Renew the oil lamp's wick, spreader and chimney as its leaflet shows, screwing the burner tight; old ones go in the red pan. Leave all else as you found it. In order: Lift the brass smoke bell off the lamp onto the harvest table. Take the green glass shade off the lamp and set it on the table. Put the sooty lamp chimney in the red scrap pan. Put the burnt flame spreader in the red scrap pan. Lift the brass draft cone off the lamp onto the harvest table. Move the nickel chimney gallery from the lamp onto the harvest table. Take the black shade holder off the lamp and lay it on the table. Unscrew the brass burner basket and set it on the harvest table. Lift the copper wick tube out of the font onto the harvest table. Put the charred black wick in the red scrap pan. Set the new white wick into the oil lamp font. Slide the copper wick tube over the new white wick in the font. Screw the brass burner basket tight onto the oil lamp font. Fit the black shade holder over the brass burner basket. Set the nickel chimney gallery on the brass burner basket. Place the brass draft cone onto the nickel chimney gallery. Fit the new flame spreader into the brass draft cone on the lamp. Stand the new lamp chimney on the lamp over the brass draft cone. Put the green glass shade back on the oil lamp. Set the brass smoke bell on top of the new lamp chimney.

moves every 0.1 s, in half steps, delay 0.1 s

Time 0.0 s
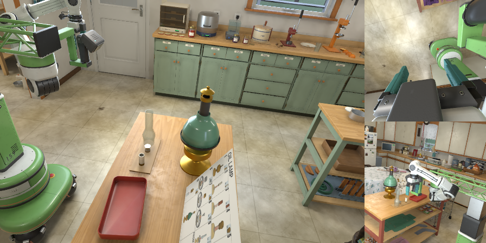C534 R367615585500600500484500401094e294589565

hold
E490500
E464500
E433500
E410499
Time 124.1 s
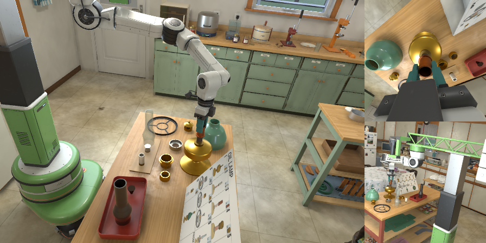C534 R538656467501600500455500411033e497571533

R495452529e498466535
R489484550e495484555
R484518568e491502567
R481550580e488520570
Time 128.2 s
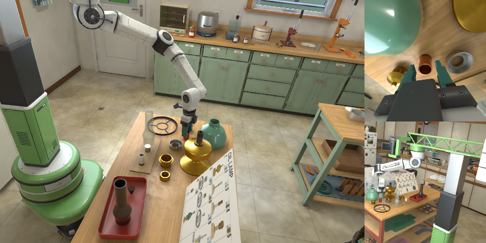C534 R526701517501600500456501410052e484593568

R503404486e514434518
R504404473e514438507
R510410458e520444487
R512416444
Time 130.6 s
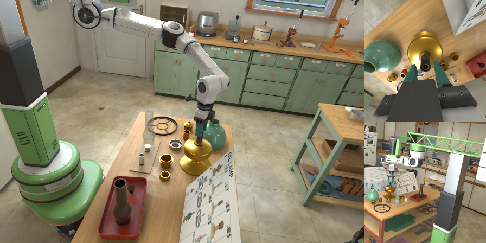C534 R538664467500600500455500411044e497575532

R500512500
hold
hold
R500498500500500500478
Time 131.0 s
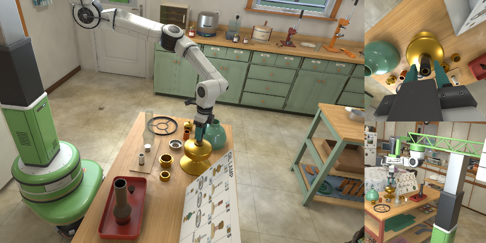C534 R538667467500600500455500411044e496577531

hold
hold
hold
hold
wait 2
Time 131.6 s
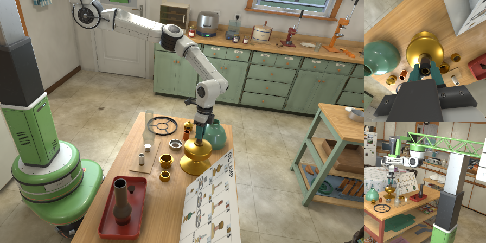C534 R538667466500600500455500411027e496577531

hold
hold
R499500502500500500494
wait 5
R500484500
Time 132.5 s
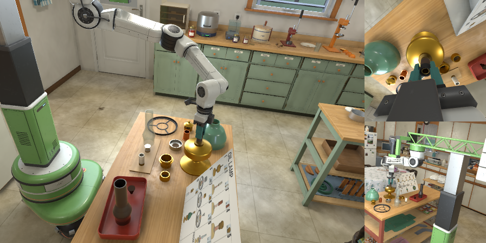C534 R538667467500600500455500411026e496577531

R500466500e505474509
R500446500e506462510
R498432499e505456512
R498424499e505454513
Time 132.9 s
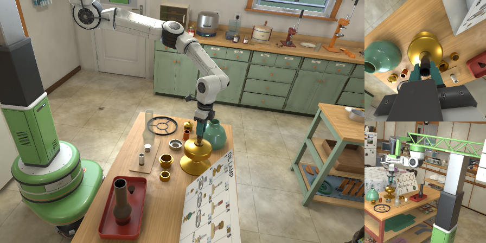C534 R538661467500600500455500411026e497573533

R495432497e504458511
R476454481
R452480465
R433504451
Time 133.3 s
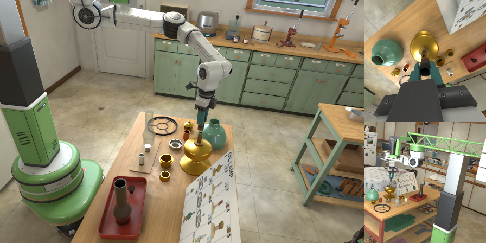C534 R536647465500600500455500411026e498564535

R423518444
R416528439e499508462
R418530440e498508454
R418530440e496512454
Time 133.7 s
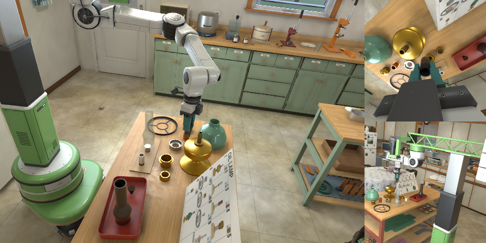C534 R520650454500600500455500411026e498565529

R417534442e494518448
R417536442e492520445
R420534441e489520446
R419536442e485522439
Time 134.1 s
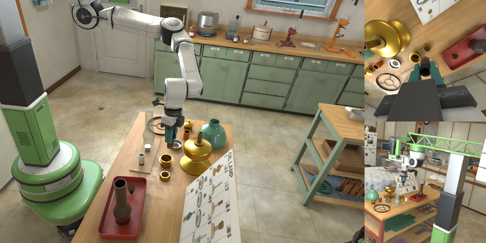C534 R502658441500600500455500411026e497568517

R419538442499500502500e482526438
R419538442e478528436
R421540443e474530431
R423544444
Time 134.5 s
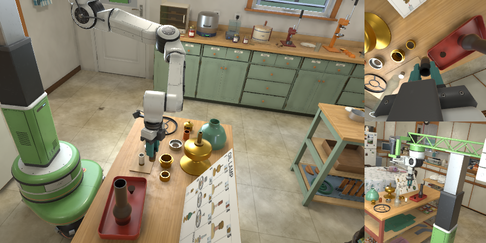C534 R485666428499600500455500411026e493574503

R423548444
R425552445
R429556449e456536436
R439560457
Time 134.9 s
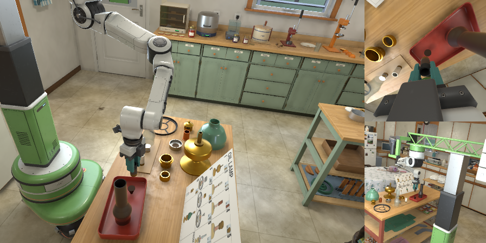C534 R468676416499600500455500411026e485582489

R452560465
R470552479
R487536491
R496518498
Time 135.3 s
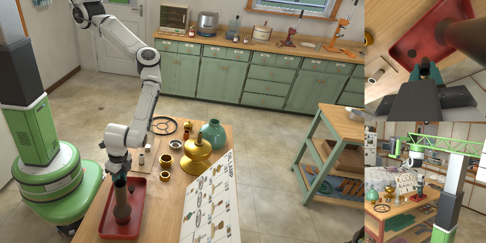C534 R458689409499600500455500411026e476591479

hold
hold
hold
R500504500
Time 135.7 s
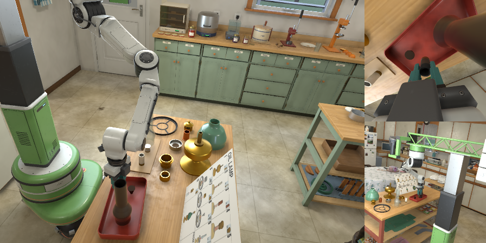C534 R457692408499600500455499411026e475592478

R500512500
R498522499
R500532500499500497500
R500536500
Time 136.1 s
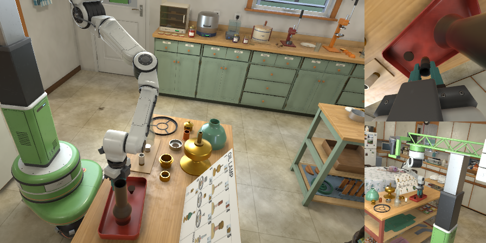C534 R457695408500600500455499411026e473594478

R500536500e484518492
R500526500e487510494
R499516502500500500518
hold
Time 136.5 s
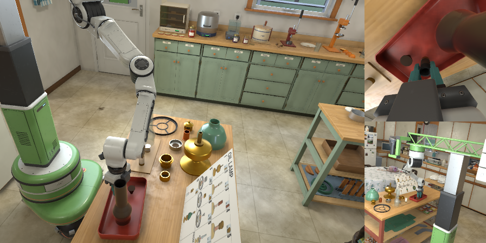C534 R457702408500600499455500411026e470598477

hold
hold
R500500500
hold
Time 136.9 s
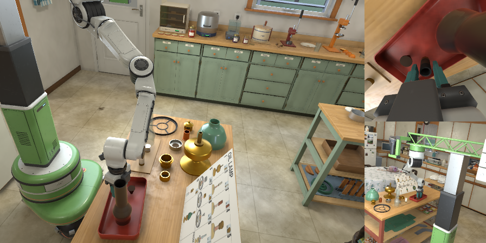C534 R457702408500600499455500411043e470599477

hold
hold
R500486500
R500468500
R503440504
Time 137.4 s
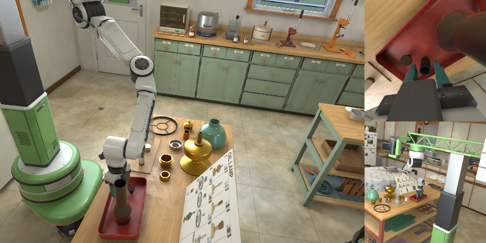C534 R457700408500600499455500411044e470598477

R502424514
R510426538e551444536
R517440566e556446554
R522462587e554462571
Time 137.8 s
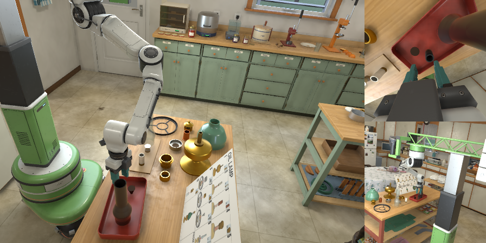C534 R459686414501600499455499411044e479589482

R525482595e548474579
R525498599e541482580
R525504599e535484582
R525510599e529488581
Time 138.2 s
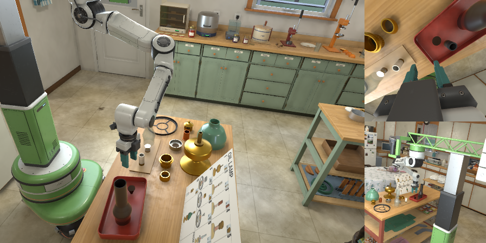C534 R464682435501600499455499411044e489581498

R525514595
R522520587
R517526573
R512528548e502510532
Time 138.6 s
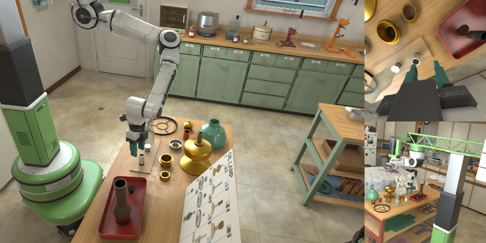C534 R469686454500600499455499411044e494580516

R507526526e499508511
R502514510
R500504504
hold
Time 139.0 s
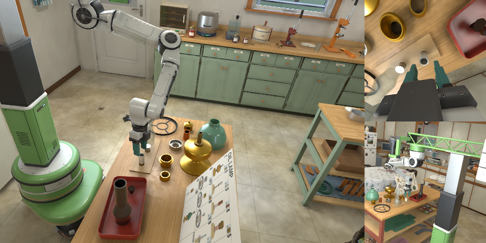C534 R470690459500600499455500411044e495582521

hold
R504508500
R509520500502498501500
R506534501
R502542501
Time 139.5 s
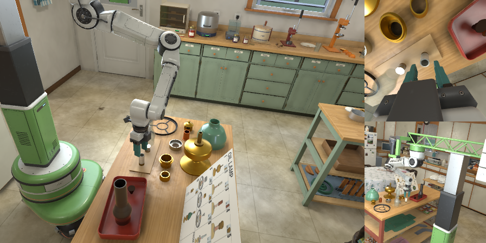C534 R471692459500600500456500410044e494584521

R500538500
R500530500
R500516500
hold
